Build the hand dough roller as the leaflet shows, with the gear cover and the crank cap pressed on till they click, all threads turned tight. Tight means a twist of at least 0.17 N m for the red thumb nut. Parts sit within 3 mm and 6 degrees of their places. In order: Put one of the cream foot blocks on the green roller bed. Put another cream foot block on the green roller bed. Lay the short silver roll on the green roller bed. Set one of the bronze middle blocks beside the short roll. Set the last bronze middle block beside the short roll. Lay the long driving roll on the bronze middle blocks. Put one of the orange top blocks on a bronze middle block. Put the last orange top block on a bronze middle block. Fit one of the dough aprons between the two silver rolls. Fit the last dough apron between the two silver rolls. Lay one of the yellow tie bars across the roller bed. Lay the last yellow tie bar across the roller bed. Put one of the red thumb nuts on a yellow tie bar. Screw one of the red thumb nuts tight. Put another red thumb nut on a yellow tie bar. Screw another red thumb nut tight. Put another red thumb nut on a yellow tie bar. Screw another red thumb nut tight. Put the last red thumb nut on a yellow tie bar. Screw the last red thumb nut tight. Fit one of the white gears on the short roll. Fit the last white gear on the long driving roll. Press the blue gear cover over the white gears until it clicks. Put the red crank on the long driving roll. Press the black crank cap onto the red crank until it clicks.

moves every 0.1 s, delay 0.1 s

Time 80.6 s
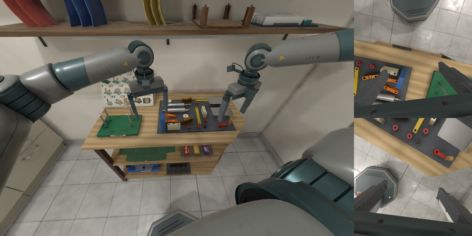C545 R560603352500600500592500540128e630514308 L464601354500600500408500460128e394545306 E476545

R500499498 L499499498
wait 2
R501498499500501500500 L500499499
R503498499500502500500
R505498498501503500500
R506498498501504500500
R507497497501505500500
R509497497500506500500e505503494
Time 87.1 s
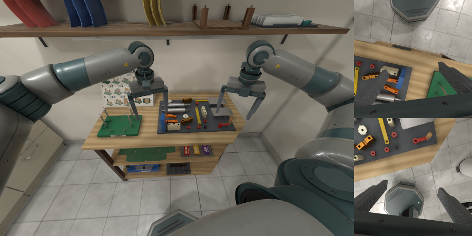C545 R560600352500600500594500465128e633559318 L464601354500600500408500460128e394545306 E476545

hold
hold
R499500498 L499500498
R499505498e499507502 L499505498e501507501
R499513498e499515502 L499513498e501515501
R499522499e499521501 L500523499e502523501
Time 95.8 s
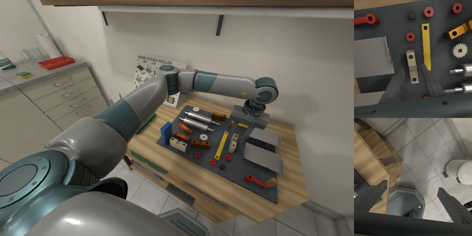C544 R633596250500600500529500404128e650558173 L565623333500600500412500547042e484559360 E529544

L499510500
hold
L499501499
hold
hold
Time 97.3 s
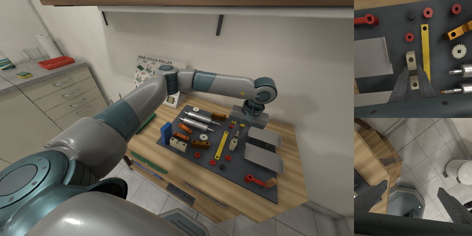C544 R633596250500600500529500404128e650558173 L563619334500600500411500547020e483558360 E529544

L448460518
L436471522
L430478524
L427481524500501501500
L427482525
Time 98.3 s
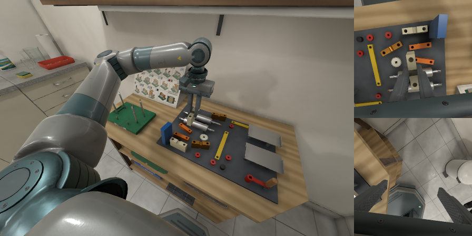C544 R633595250500600500529500404128e650558172 L509597353501600501412500547020e430547367 E529544

L426482525
L426482525
L426483525e436498474
L427482525
L428482524
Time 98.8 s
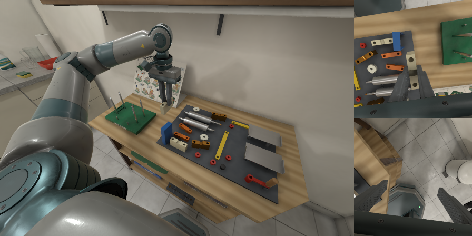C544 R633595250500600500529500404128e650558172 L478590364500600500412501548020e399546358 E529544

L428483524
L428485524
L431490524
L437498521501501501500
L454507515
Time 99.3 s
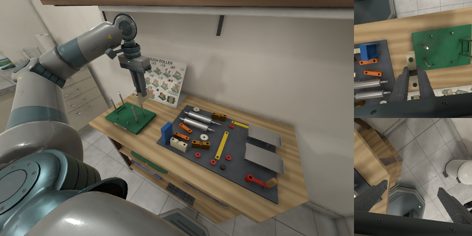C544 R633595250500600500529500404128e651558172 L448584375500600499412501548020e377548345 E529544

L472513509
L488511504
hold
hold
hold
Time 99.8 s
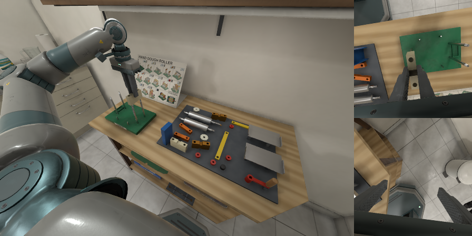C544 R633596250500600500529500404128e651558173 L438588379500600500413500549020e369550339 E529544

hold
hold
hold
L500499498
L501499498
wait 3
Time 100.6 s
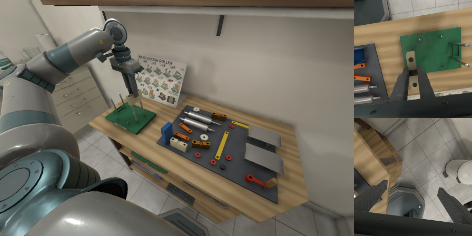C544 R633595250500600500529500404128e651558173 L438588379500600500413500549020e369550339 E529544

L499502499
L499506498500499499500
L499509498
L499510498
L500510498
L500511499
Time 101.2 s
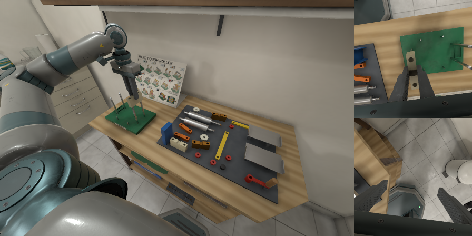C544 R633595250500600500529500404128e651558173 L438592378500600500412500548020e368551338 E529544

L500510499
L499512499
L499517499
L499524499
L500531499
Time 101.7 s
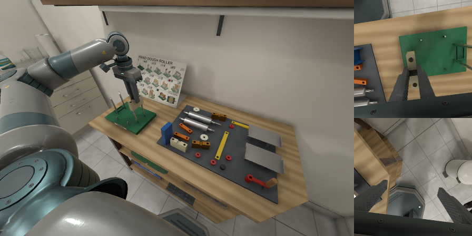C544 R633596250500600500529500404128e651558173 L438598378500600500412500548020e367553337 E529544

L500537499e497506496
L500540499e497506498
L500541499e497506498
L500537498
L500531498
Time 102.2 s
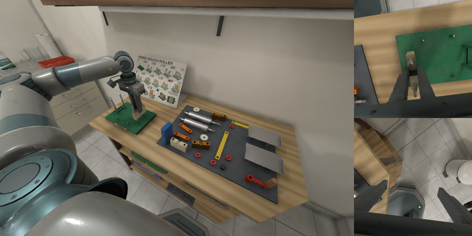C544 R633596250500600500529500404128e651558173 L438616378500600500412500548020e366556335 E529544

L500523499
L499516498
L500508499
hold
hold
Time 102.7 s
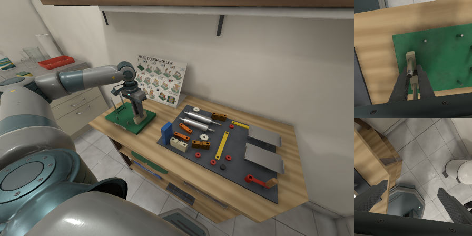C544 R633595251500600500529500404128e651558173 L438624378500600500413500548020e365558335 E529544

hold
L500501499500500500522
hold
hold
hold
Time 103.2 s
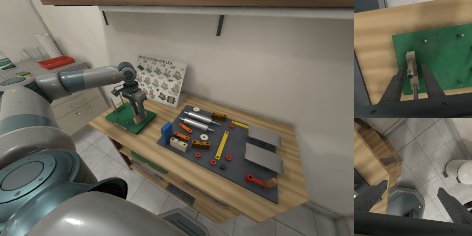C544 R633596251500600500529500404128e651558173 L438624378500600500413500548042e365558335 E529544

L499497499
L499488499
L500476500
L500458500500496500500
L501444499500490500500
L502432498500483500500
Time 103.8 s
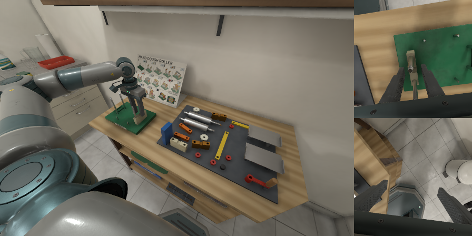C544 R633595250500600500529500404128e651558173 L438618378500600500412500548042e365557335 E529544

L504429496500478500500
L508438493500478500500e512482511
L513454489500479500500e513485512
L523475481500479500500e513489512
L534491473500477500500
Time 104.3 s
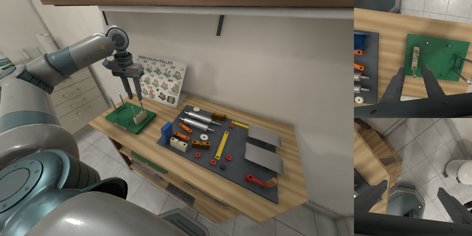C544 R633595250500600500529500404128e651558173 L441591376500600501402500520042e369550338 E529544

L545503463500472500500
L554509456500467499500
L558513452499463499500
L560515450499461499500
L559518450499461499500e549492531
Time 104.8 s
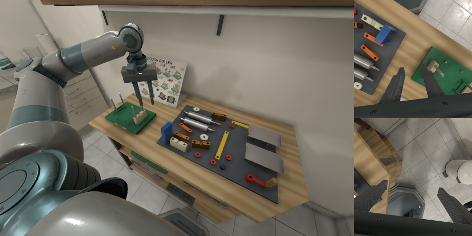C544 R633595251500600500529500404128e651558173 L460591361500600502403501477042e380548347 E529544

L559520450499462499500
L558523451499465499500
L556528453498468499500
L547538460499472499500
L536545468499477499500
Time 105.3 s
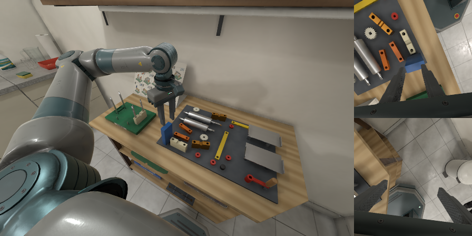C544 R633596250500600500529500404128e650558173 L485600340499600501429500429042e405546361 E529544

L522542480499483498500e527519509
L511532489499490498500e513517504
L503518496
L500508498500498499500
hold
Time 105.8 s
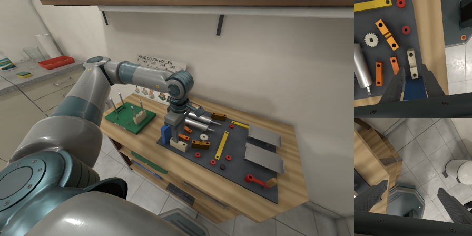C544 R633595250500600500529500404128e650558173 L495615332499600500448500414042e418552365 E529544

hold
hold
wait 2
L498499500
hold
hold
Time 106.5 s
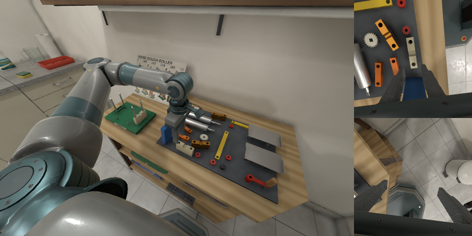C544 R633595250500600500529500404128e650558173 L495616332500600500449500414042e418553365 E529544

hold
L505503496
L511507491
L518514486
L520518485
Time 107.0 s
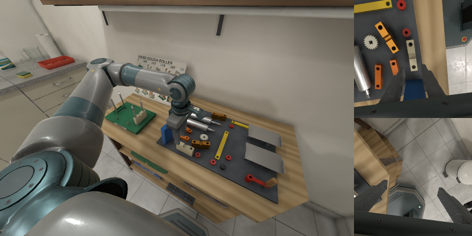C544 R633595250500600500529500404128e650558173 L498618330500600500449500414042e420553366 E529544

L515521488
L507520493
L501518498
L499515499
L499510500
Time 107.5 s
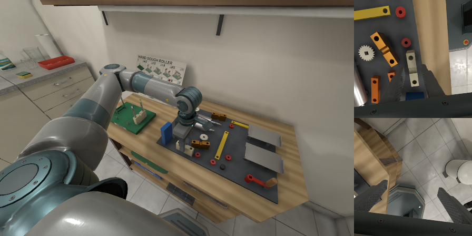C544 R633595250500600500529500404128e650558173 L502626327500600500449500414042e428559367 E529544

hold
hold
hold
L499499499500501500460
L499499499500501500460
L499499499500500500470
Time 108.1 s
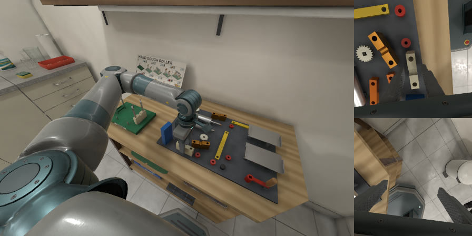C544 R633595250500600500529500404128e650558173 L503628327500600500449500414030e428561367 E529544

hold
L499497500
L499488500
L499475500500499500500e500481501
Re500500502 L498456501500495500500e498468500
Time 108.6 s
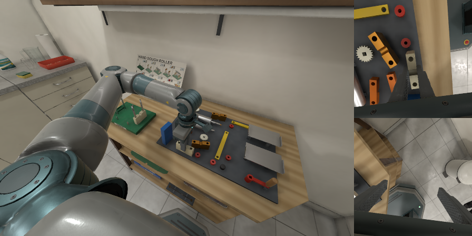C544 R633595250500600500529500404128e650558173 L503627326500600500449500414020e429561367 E529544

L495440502500490500500e494460499
L490430505500485500500e486453496
L483428509500482500500
L472435516500480500500
L461446523500478500500
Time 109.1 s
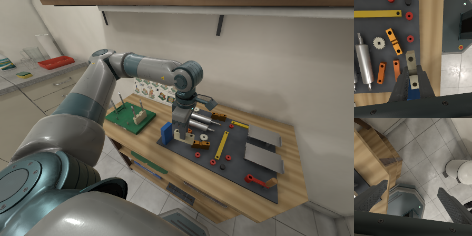C544 R633596250500600500529500404128e650558173 L500603328500600500463500407020e424544366 E529544

L450461532500476500500
L442474538500474500500
L437484542500472500500e429507471
L435491544500471501500e431510468
L435495545500470501500e437511466
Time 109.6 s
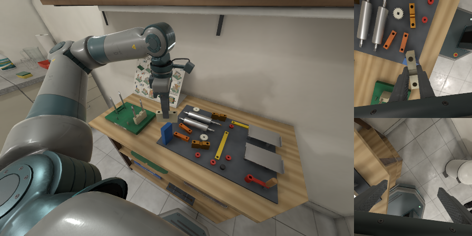C544 R633595250500600500529500404128e650558173 L480587342501600500498500400020e398539357 E529544

L435498546501469501500
L435499546501469501500
L435501546501470501500
L435502545501471501500
L435502546501472501500
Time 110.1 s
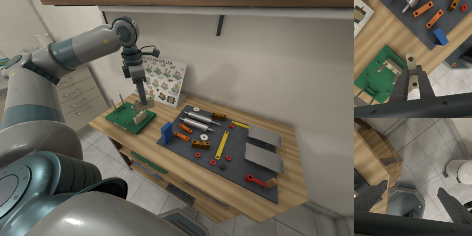C544 R633596250500600500529500404128e651558173 L452586362501600499543499409020e374545342 E529544

L436502546501473501500
L436502546501474501500
L436503546501476501500
L436503545501478501500
L438502544501481501500
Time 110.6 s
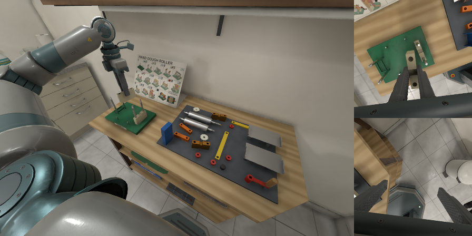C544 R633596250500600500529500404128e651558173 L425587382501600499575499433020e363549332 E529544

L442502540501484501500
L455501531501490501500
L469501522
L484500512
hold
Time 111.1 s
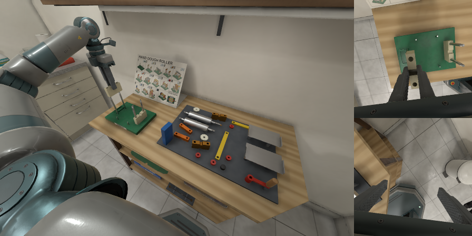C544 R633595250500600500529500404128e651558172 L403588398501600499587498451020e361551330 E529544

hold
hold
hold
hold
L501498498
hold
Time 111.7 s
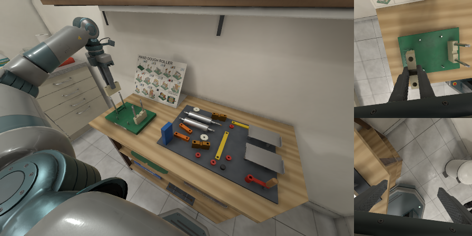C544 R633595250500600500529500404128e651558173 L401588399500600500587500450020e361551330 E529544

hold
L501498499
hold
hold
L499502498500499501500
L499505497
